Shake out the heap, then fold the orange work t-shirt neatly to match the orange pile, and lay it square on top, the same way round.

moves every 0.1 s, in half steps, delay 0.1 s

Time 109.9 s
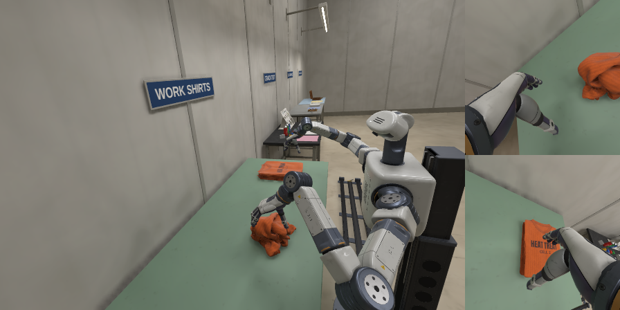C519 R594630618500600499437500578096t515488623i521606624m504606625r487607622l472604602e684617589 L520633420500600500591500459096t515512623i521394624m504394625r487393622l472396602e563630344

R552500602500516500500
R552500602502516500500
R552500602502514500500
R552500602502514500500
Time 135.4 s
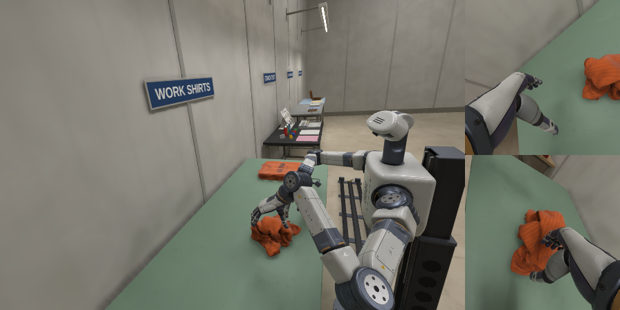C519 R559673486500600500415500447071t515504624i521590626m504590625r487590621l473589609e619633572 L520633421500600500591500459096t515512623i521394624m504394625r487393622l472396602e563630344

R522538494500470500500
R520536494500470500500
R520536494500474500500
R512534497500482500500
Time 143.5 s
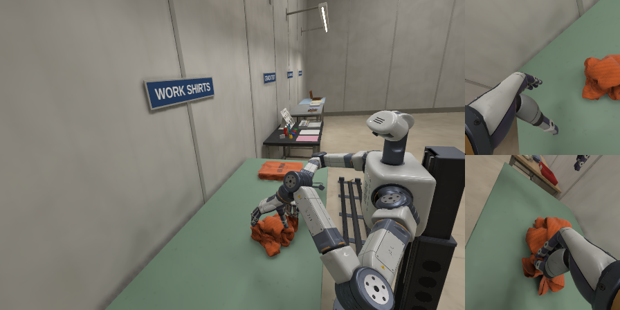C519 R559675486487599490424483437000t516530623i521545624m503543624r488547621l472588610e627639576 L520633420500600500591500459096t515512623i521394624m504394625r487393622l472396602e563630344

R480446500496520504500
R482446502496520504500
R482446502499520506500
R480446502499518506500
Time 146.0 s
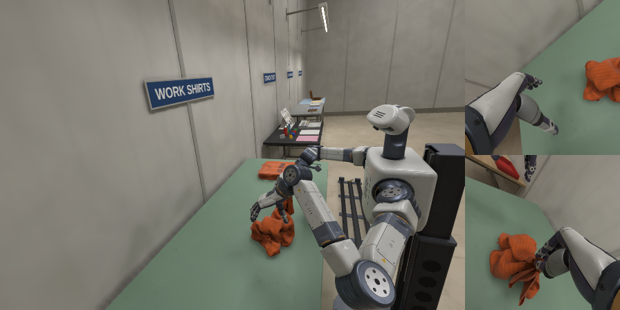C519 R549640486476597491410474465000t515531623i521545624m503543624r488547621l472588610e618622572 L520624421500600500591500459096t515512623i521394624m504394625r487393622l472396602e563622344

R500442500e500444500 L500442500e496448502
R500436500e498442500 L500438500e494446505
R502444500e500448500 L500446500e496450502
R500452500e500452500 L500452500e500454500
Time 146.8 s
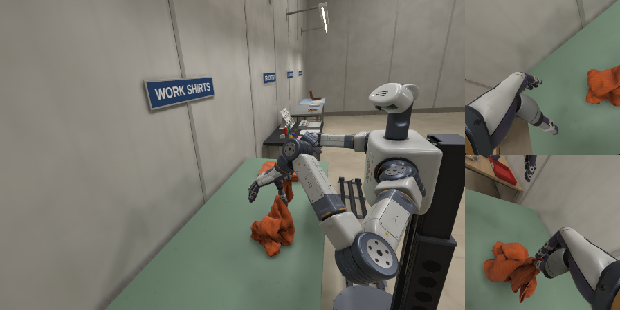C519 R549618486476597491410474465000t515531623i521545624m503543624r488547621l472588610e618600572 L520603421500600500591500459096t515512623i521394624m504394625r487393622l472396602e562602345

R500452500e500452500 L500452500e500452500
R500452500e500452500 L500452500e500452500
R500454500e500454500 L500456500e502454498
R500454500e500454500 L500454500e500454498
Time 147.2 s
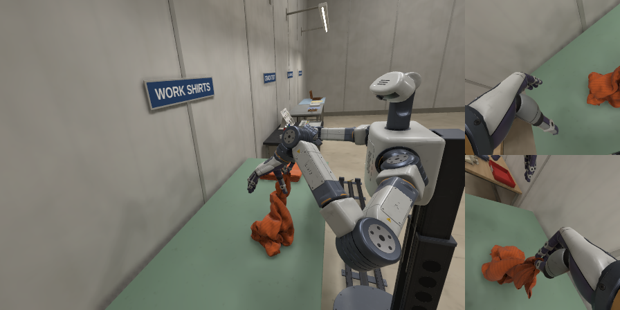C519 R549608486476597491410474465000t515531623i521545624m503543624r488547621l472588610e618591572 L520593421500600500591500459096t515512623i521394624m504394625r487393622l472396602e562592345

R500460500e500460500 L500460500e500460500
R500458500e500460500 L500458500e500460500
R500456500e502456500 L500456500e500456500
R500452500e500452500 L500452500e500452500
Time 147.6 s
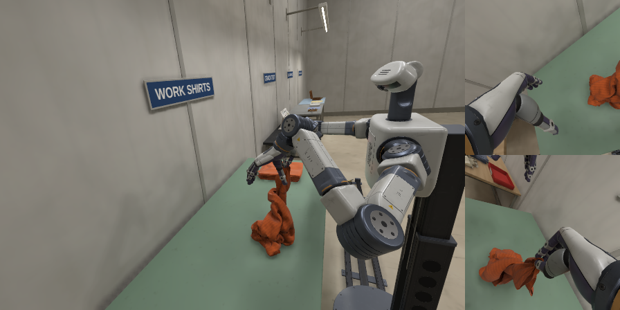C519 R549601486476597491410474465000t515531623i521545624m503543624r488547621l472588610e618582572 L520585421500600500591500459096t515512623i521394624m504394625r487393622l472396602e562584345

R502454500e502452502 L502454500e502452498
R502452500e500452500 L502452500e500452500
R500452500e500454500 L500454500e500454500
R500452500e500452500 L500454500e500454500
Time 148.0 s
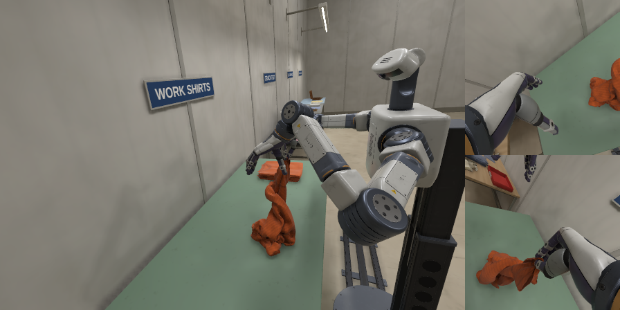C519 R549591486476597491410474465000t515531623i521545624m503543624r488547621l472588610e618572572 L520576420500600500591500459096t515512623i521394624m504394625r487393622l472396602e562574345

R500454500e500452500 L500456500e502452498
R500456500e500454500 L500454500e502452498
R500460500e502458500 L500458500e502454498
R500466500e502462502 L500466500e506458495
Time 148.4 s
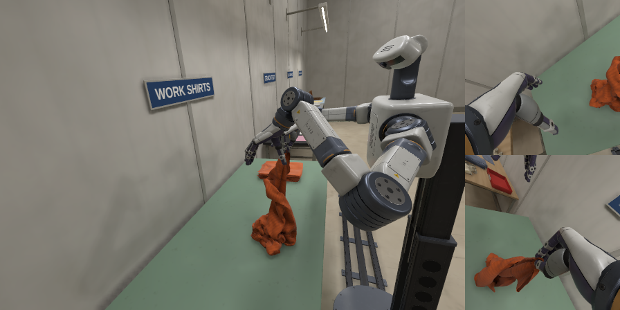C519 R549581486476597491410474465000t515531623i521545624m503543623r488547621l472588610e618563572 L520566421500600500591500459096t515512623i521394624m504394625r487393622l472396602e563564344

R500476500e502472502 L500478500e504470496
R500486500e502486500 L500488500e500484498
Re500498500
hold
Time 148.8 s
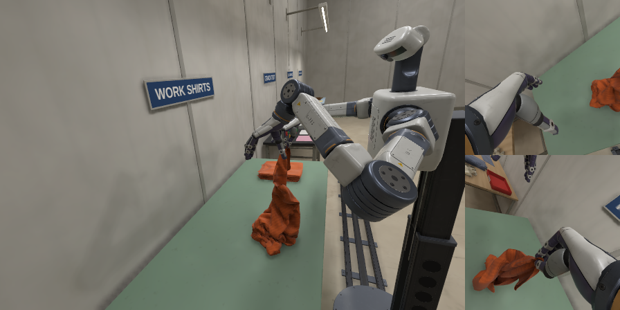C519 R549579486476597491410474465000t515531623i521545624m503543623r488547621l472588610e618560572 L520564421500600500591500459096t515512623i521394624m504394625r487393622l472396602e563560344

hold
hold
hold
hold
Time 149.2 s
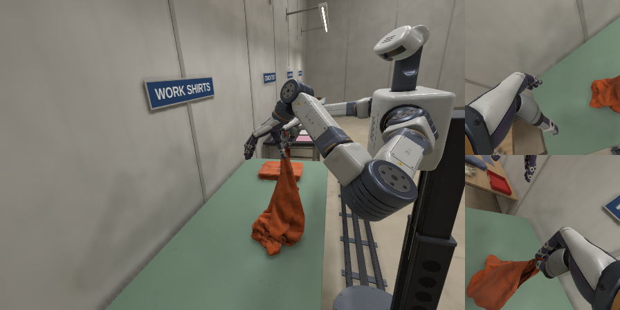C519 R549579486476597491410474465000t515531623i521545624m503543623r488547621l472588610e618560572 L520564421500600500591500459096t515512623i521394624m504394625r487393622l472396602e563560344

L500498500
hold
hold
hold
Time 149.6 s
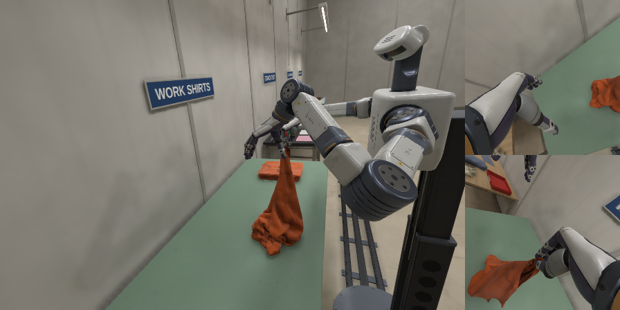C519 R549579486476597491410474465000t515531623i521545624m503543623r488547621l472588610e618560572 L520563421500600500591500459096t515512623i521394624m504394625r487393622l472396602e563560344

hold
hold
hold
hold
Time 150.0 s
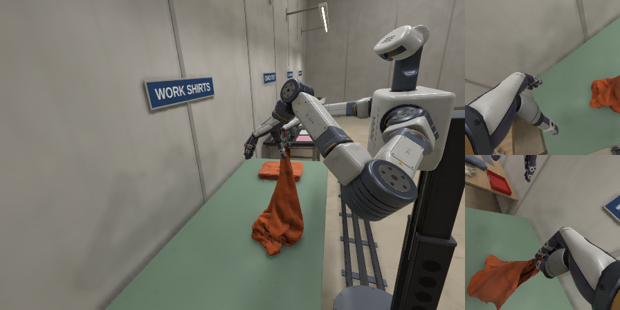C519 R549579486476597491410474465000t515531623i521545624m503543623r488547621l472588610e618560572 L520563421500600500591500459096t515512623i521394624m504394625r487393622l472396602e563560344

hold
hold
hold
hold
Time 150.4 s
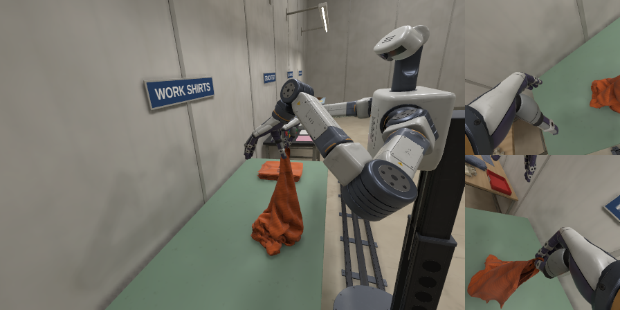C519 R549579486476597491410474465000t515531623i521545624m503543623r488547621l472588610e618560572 L520563421500600500591500459096t515512623i521394624m504394625r487393622l472396602e563560344

hold
hold
hold
hold
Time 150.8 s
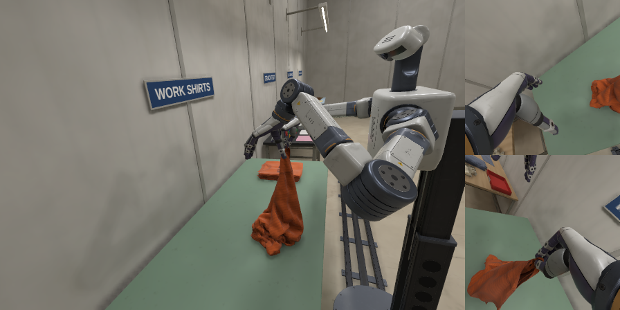C519 R549579486476597491410474465000t515531623i521545624m503543623r488547621l472588610e618560572 L520563421500600500591500459096t515512623i521394624m504394625r487393622l472396602e563560344

hold
hold
hold
hold
hold
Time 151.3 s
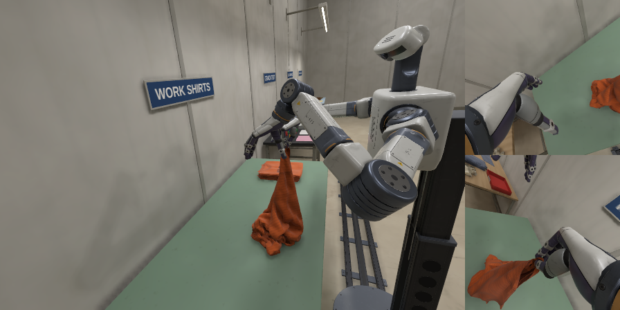C519 R549579486476597491410474465000t515531623i521545624m503543623r488547621l472588610e618560572 L520563421500600500591500459096t515512623i521394624m504394625r487393622l472396602e563560344

hold
hold
R496488498498500502500 L500504496502502504500
R492472497498502504500 L497510492507506507500
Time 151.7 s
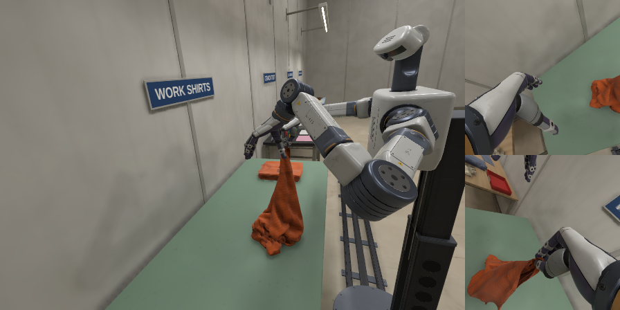C519 R549578486475596491410474465000t515531623i521545624m503543623r488547621l472588610e618560572 L520564420499600501591501459096t515512623i521394624m504394625r487393622l472396602e564560343

R487454495499504506500 L497516486511508511500
R483442492497504508500 L494518482513510513500
R481436492497502508500 L494520480513512515500
R481434492497504508500 L494520480514512517500
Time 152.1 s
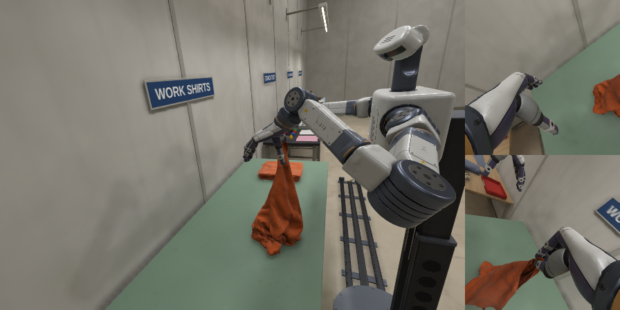C519 R545566485470595489411468468000t515531623i521545624m503543624r488547621l472588610e615555570 L518568417490599510587514452096t515512623i521394624m504394625r487393622l472396602e576556333

R482434496499504508500 L494520482514512517500
R481436494499504510500 L495520484516512517500
R480436496497504510500 L495522484516514517500
R479436494497504510500 L494522482516512517500
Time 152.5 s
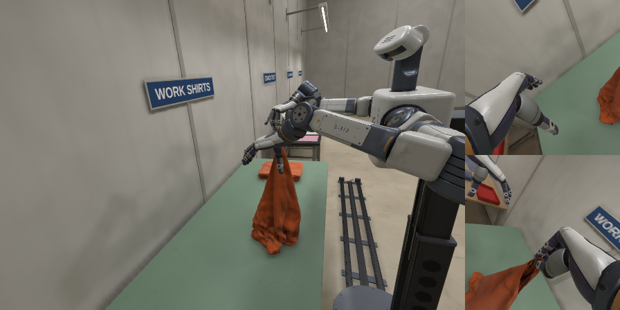C519 R541553484463592489412461472000t515531623i521545624m503543624r488547621l472588610e612548568 L516572414480596521580529447096t515512623i521394624m504394625r487393622l472396602e592540324

R479436494497504508500 L494522480515512515500
R479436494497504508500 L492522481515512515500
R479436492497504510500 L492522481515512515500
R479436494497504510500 L494522480516512517500
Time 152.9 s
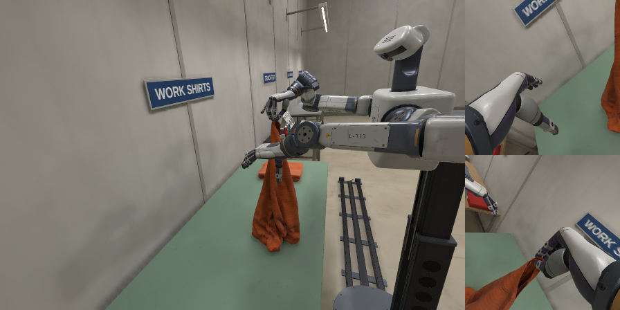C519 R537541482458590488414456474000t515531623i521545624m503543624r488547621l472588610e609542565 L515576412473591531573540444096t515512623i521394624m504394625r487393622l472396602e601531323

R481438494499504510500 L494520482514512517500e518500496
R481440494499504508500 L492518483513510515500e517530488
R483446494499502508500 L492518483511508513500
R485452493499502508500 L493516485509508511500
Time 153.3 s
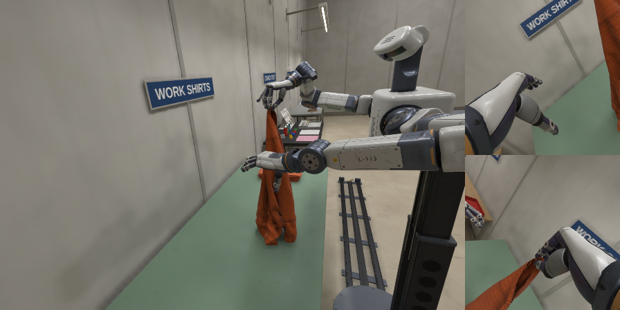C519 R533529481452587488416451477000t515531623i521545624m503543624r488547621l472588610e607536561 L513579408466585541564553444096t515512623i521394624m504394625r487393622l472396602e604535321

R487458495499502506500 L495516488509510511500
R488458497497502506500 L495516490509510511500
R486456497497502506500 L497516490509510511500
R486454497499504508500 L495516488509508511500
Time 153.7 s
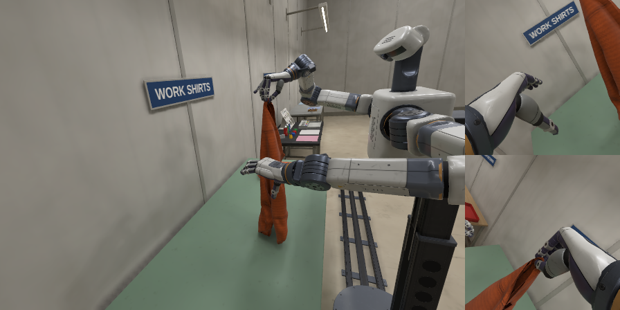C519 R530520480448585487418447479000t515531623i521545624m503543624r488547621l472588610e606532559 L512582406463579549556561444096t515512623i521394624m504394625r487393622l472396602e607549319

R484448496499504508500 L495518486511510513500
R483444492497504508500 L492522483513512513500
R481438492497504508500 L492522483513512515500
R481436492497504510500 L492524483514512517500e509580513
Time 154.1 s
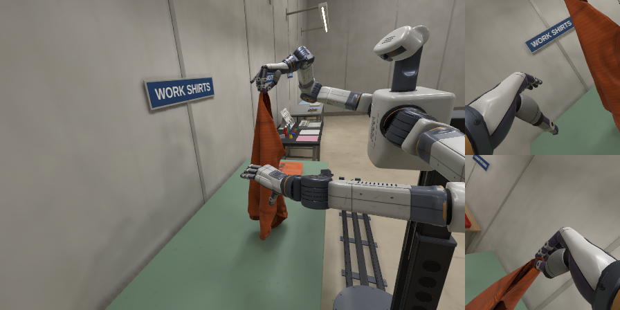C519 R526509479444582487420442482000t515531623i521545624m503543624r488547621l472588610e604526555 L511586403460571558546571446096t515512623i521394624m504394625r487393622l472396602e609563320

R481436494497504510500 L492524483514512517500e508582517
R481438494497504510500 L493522485514512517500e504584524
R484446496499502508500 L495518486511510513500e500562520
R488458497499502506500 L495514490509508509500e497534512
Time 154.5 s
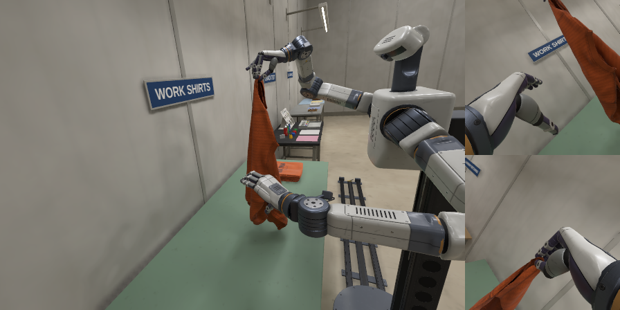C519 R522496478438577487424437485000t515531623i521545624m503543624r488547621l472588610e603520550 L509590400458559568532581450096t515512623i521394624m504394625r487393622l472396602e610579324

R494476499 L497508494e496510504
L500502498502502502500e498504502
R500498500500500502500
L500500500
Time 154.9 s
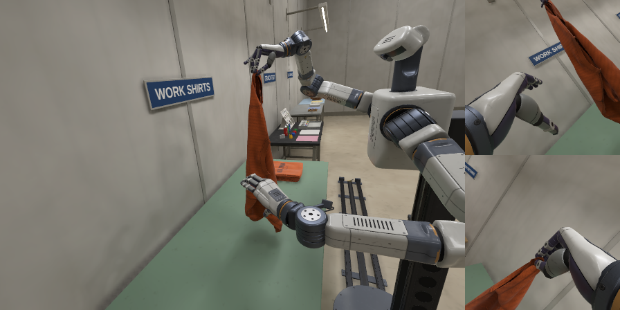C519 R521493477437576487425435486000t515531623i521545624m503543624r488547621l472588610e603519548 L509591400458558570530582451096t515512623i521394624m504394625r487393622l472396602e609580324

hold
hold
hold
hold
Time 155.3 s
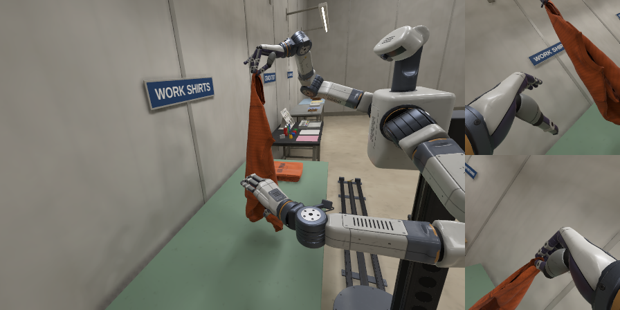C519 R521494477437576487425435486000t515531623i521545624m503543624r488547621l472588610e603519548 L509591400458558570530582451096t515512623i521394624m504394625r487393622l472396602e609580324

hold
hold
hold
hold
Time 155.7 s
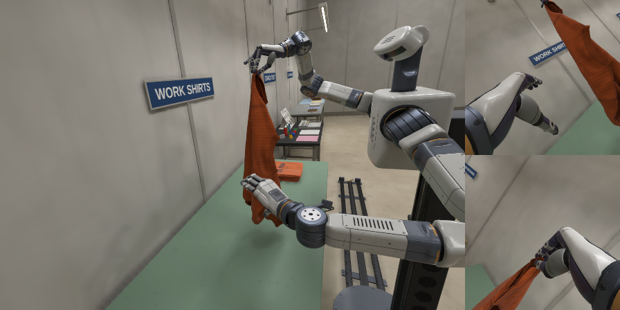C519 R521494477437576487425435486000t515531623i521545624m503543624r488547621l472588610e603519548 L509591400458558570530582451096t515512623i521394624m504394625r487393622l472396602e609580324

hold
hold
hold
hold
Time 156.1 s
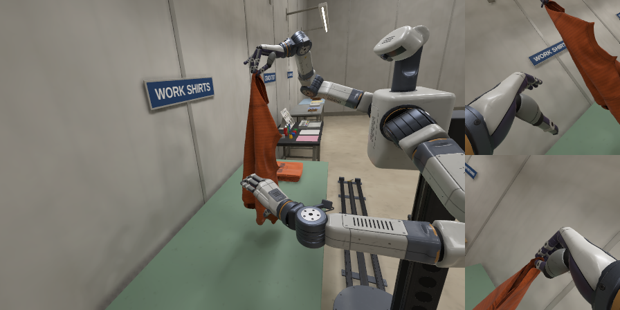C519 R521494477437576487425435486000t515531623i521545624m503543624r488547621l472588610e603519548 L509591400458558570530582451096t515512623i521394624m504394625r487393622l472396602e609580324

hold
hold
hold
hold
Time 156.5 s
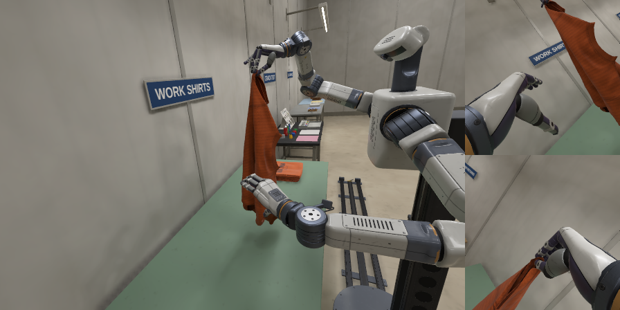C519 R521494477437576487425435486000t515531623i521545624m503543624r488547621l472588610e603519548 L509591400458558570530582451096t515512623i521394624m504394625r487393622l472396602e609580324

hold
hold
hold
hold
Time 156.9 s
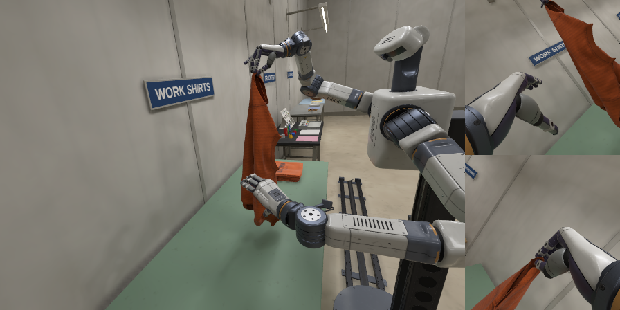C519 R521494477437576487425435486000t515531623i521545624m503543624r488547621l472588610e603519548 L509591400458558570530582451096t515512623i521394624m504394625r487393622l472396602e609580324

hold
hold
hold
hold
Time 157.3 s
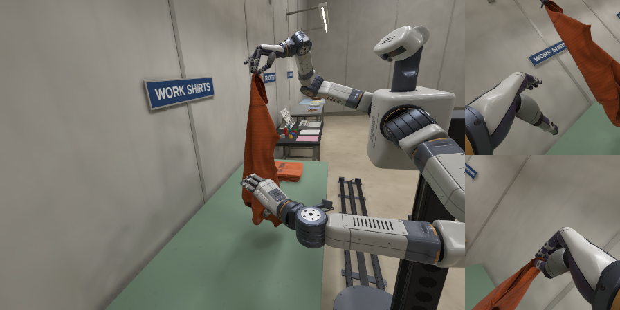C519 R521494477437576487425435486000t515531623i521545624m503543624r488547621l472588610e603519548 L509591400458558570530582451096t515512623i521394624m504394625r487393622l472396602e609580324

hold
hold
hold
hold
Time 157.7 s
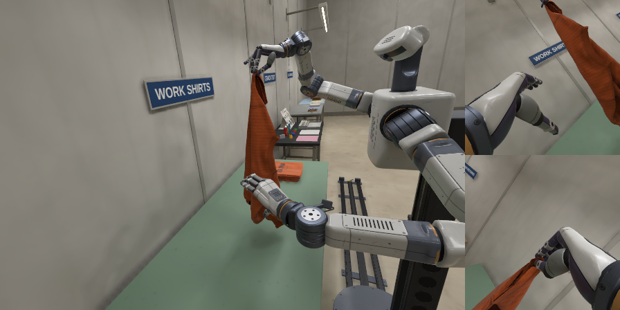C519 R521494477437576487425435486000t515531623i521545624m503543624r488547621l472588610e603519548 L509591400458558570530582451096t515512623i521394624m504394625r487393622l472396602e609580324

hold
hold
hold
hold
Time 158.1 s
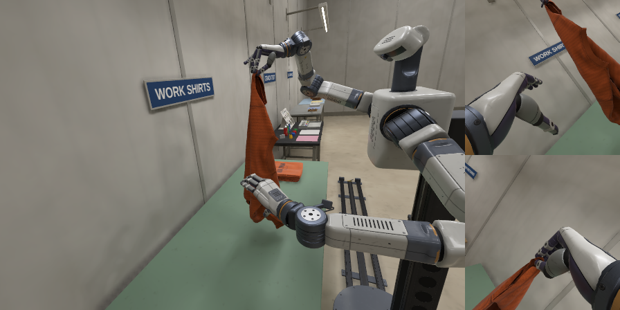C519 R521494477437576487425435486000t515531623i521545624m503543624r488547621l472588610e603519548 L509591400458558570530582451096t515512623i521394624m504394625r487393622l472396602e609580324

hold
hold
hold
hold
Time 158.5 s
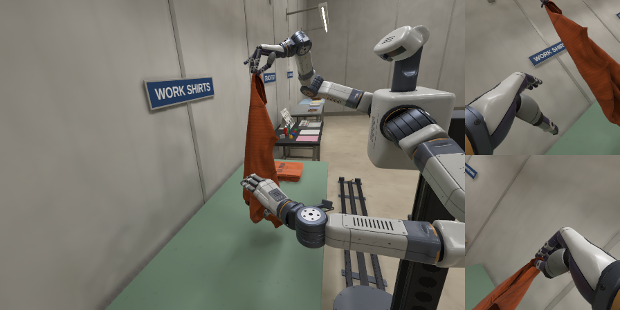C519 R521494477437576487425435486000t515531623i521545624m503543624r488547621l472588610e603519548 L509591400458558570530582451096t515512623i521394624m504394625r487393622l472396602e609580324

hold
hold
hold
hold
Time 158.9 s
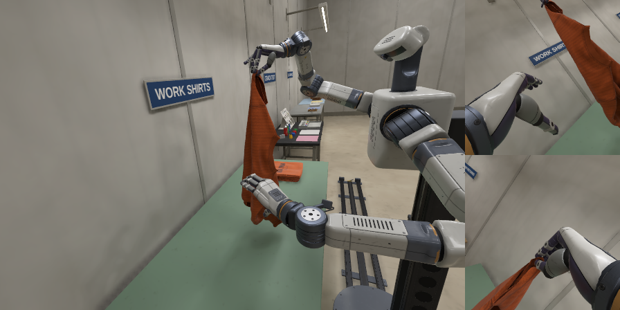C519 R521494477437576487425435486000t515531623i521545624m503543624r488547621l472588610e603519548 L509591400458558570530582451096t515512623i521394624m504394625r487393622l472396602e609580324

hold
hold
hold
hold
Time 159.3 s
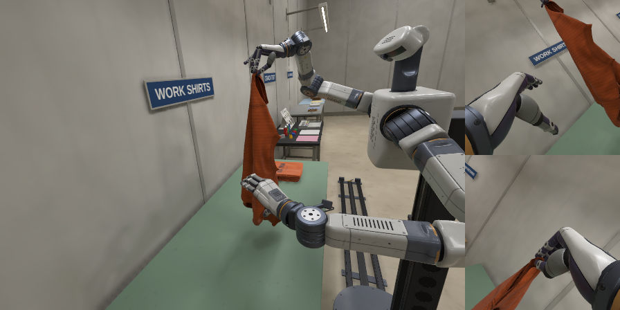C519 R521494477437576487425435486000t515531623i521545624m503543624r488547621l472588610e603519548 L509591400458558570530582451096t515512623i521394624m504394625r487393622l472396602e609580324

hold
hold
hold
hold
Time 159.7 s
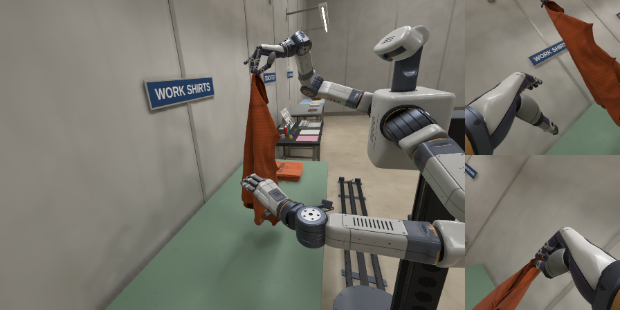C519 R521494477437576487425435486000t515531623i521545624m503543624r488547621l472588610e603519548 L509591400458558570530582451096t515512623i521394624m504394625r487393622l472396602e609580324

hold
hold
hold
hold
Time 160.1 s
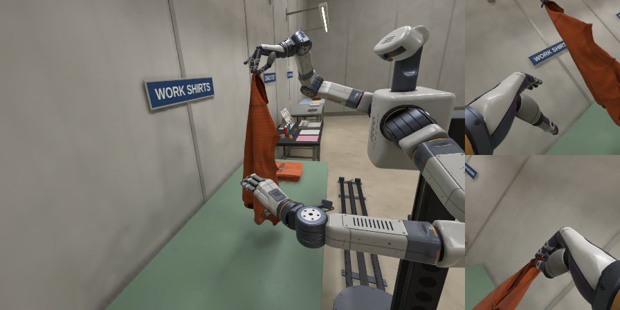C519 R521494477437576487425435486000t515531623i521545624m503543624r488547621l472588610e603519548 L509591400458558570530582451096t515512623i521394624m504394625r487393622l472396602e609580324

hold
hold
hold
hold
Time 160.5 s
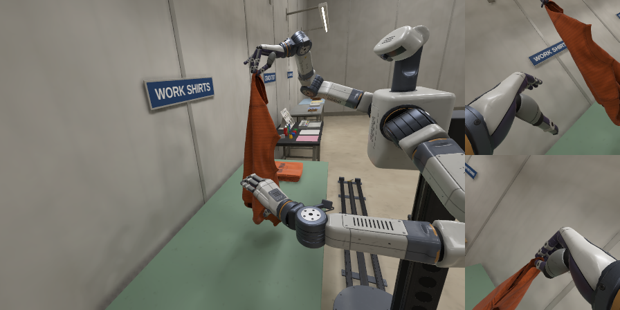C519 R521494477437576487425435486000t515531623i521545624m503543624r488547621l472588610e603519548 L509591400458558570530582451096t515512623i521394624m504394625r487393622l472396602e609580324

hold
hold
hold
hold
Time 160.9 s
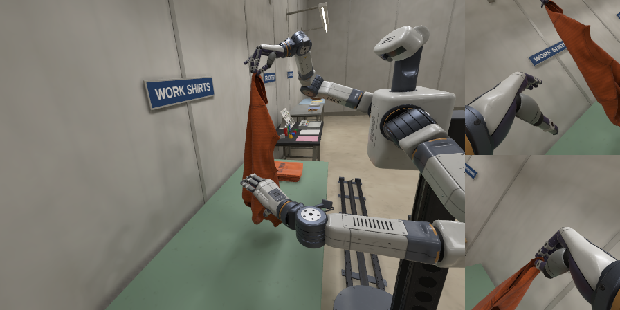C519 R521494477437576487425435486000t515531623i521545624m503543624r488547621l472588610e603519548 L509591400458558570530582451096t515512623i521394624m504394625r487393622l472396602e609580324

hold
hold
hold
hold
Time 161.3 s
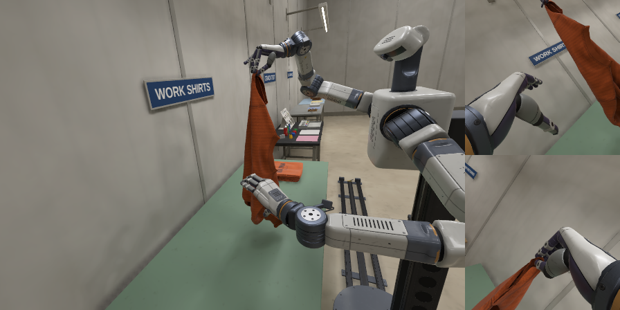C519 R521494477437576487425435486000t515531623i521545624m503543624r488547621l472588610e603519548 L509591400458558570530582451096t515512623i521394624m504394625r487393622l472396602e609580324

hold
hold
hold
hold
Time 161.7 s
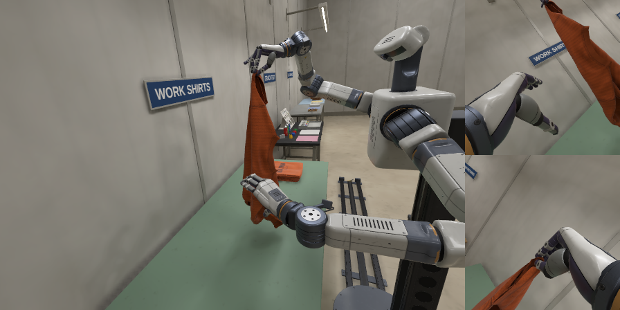C519 R521494477437576487425435486000t515531623i521545624m503543624r488547621l472588610e603519548 L509591400458558570530582451096t515512623i521394624m504394625r487393622l472396602e609580324

hold
R500498502500504500500
R500498504500508500500
R501500506500512500500
R501500508500514500500
R499500508500516500500
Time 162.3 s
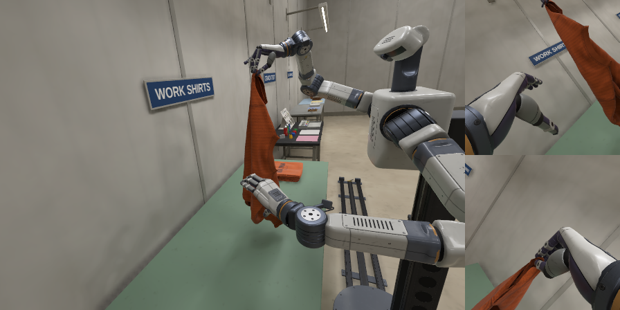C519 R521493479436576492424435491000t515531623i521545624m503543624r488547621l472588610e603518548 L509591400458558570530582451096t515512623i521394624m504394625r487393622l472396602e609580324

R499498508500518500500
R499498508502518500500
R501498510502518500500
R499500510500518500500
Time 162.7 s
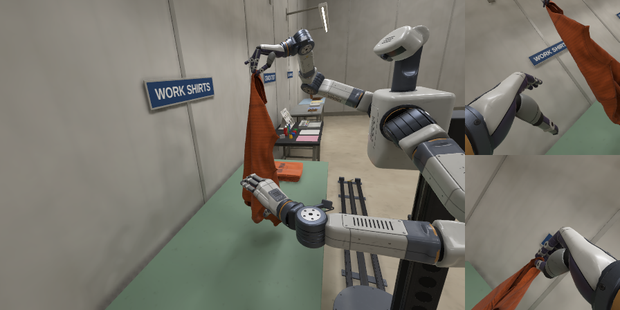C519 R520493481436576500424436500000t515531623i521545624m503543624r488547621l472588610e603515545 L509591400458558570530582451096t515512623i521394624m504394625r487393622l472396602e609580324

R499498510500516500500
R499500508500516500500
R499500508500518500500
R499500508500518500500
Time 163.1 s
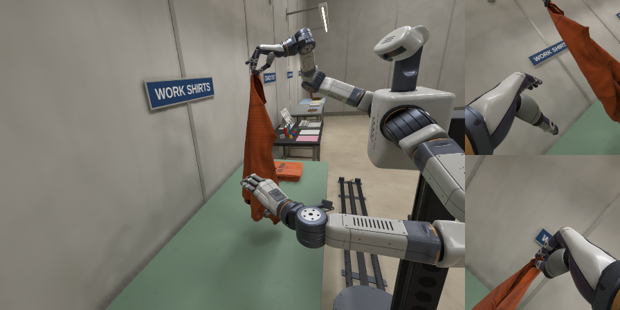C519 R520494483436576508424435510000t515531623i521545624m503543624r488547621l472588610e603512543 L509591400458558570530582451096t515512623i521394624m504394625r487393622l472396602e609580324

R501498508500518500500
R501498508500518500500
R499498510502518500500
R499500510502516498500e507478485
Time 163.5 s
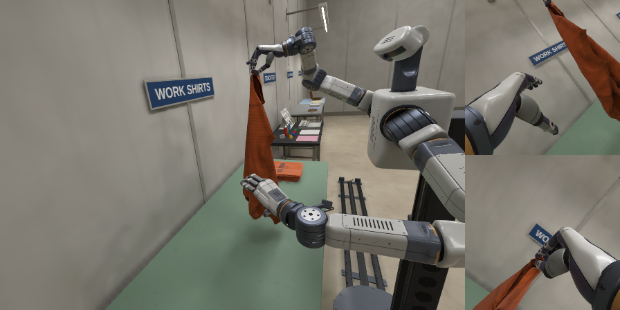C519 R520493485437576516426436519000t515531623i521545624m503543624r488547621l472588610e603510540 L509591400458558570530582451096t515512623i521394624m504394625r487393622l472396602e609580324

R499500510500516500500e509474487
R499498508500518500500
R499498508500518500500
R499500508500516500500
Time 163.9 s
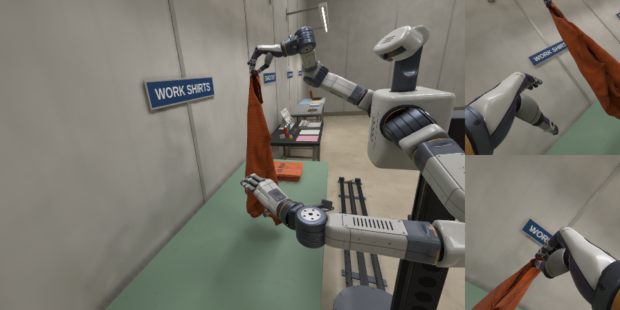C519 R520493487440577522428436527000t515531623i521545624m503543624r488547621l472588610e604505537 L509591400458558570530582451096t515512623i521394624m504394625r487393622l472396602e609580324

R499500508500516500500e506480483
R497500510500518500500e510476481
R499498510500518500500e508476479
R501498508500518500500e506480479
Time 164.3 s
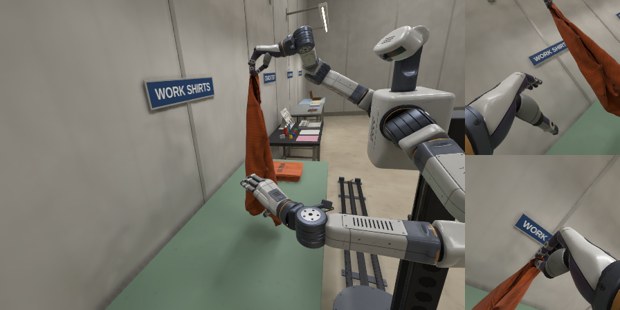C519 R519494490443577529432436535000t515531623i521545624m503543624r488547621l472588610e605502533 L509591400458558570530582451096t515512623i521394624m504394625r487393622l472396602e609580324

R499498508500516500500e506480479
R499500506500514500500e506482481
R498500504500510500500
hold
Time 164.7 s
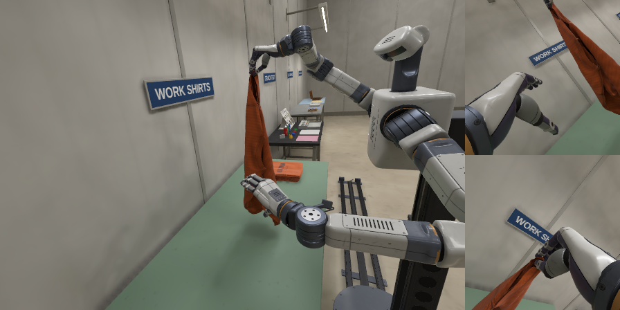C519 R519493491446577535436436542000t515531623i521545624m503543624r488547621l472588610e606498530 L509591400458558570530582451096t515512623i521394624m504394625r487393622l472396602e609580324

hold
hold
hold
hold
L500500498
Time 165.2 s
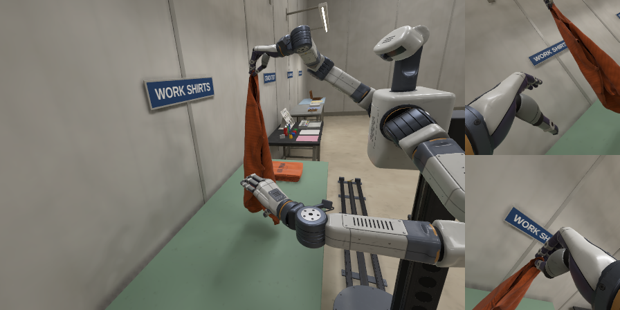C519 R519493491446577535437436543000t515531623i521545624m503543624r488547621l472588610e606498529 L509591400458558570530582451096t515512623i521394624m504394625r487393622l472396602e609580324

L500500496498500500500
L499500494496498498500
L499500494496498496500
L499502492495498494500
